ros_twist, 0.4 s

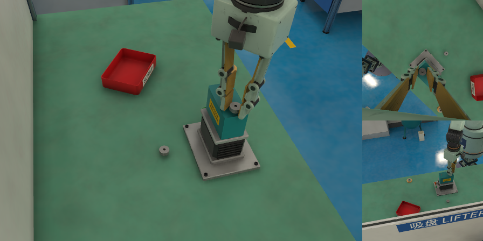R 515 422 201, 0 0 -100, 91 41 -1, 32. Base. Camera 102 818 732, 58 -36 -73, -50 -87 3

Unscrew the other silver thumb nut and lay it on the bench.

twist: {linear: {x: 0.001, y: 0.000, z: 0.000}, angular: {x: 0.00, y: -0.01, z: -0.82}}
gripper: {position: 0.032}
cmd_vel: {linear: {x: 0.000, y: 0.000}, angular: {z: 0.000}}
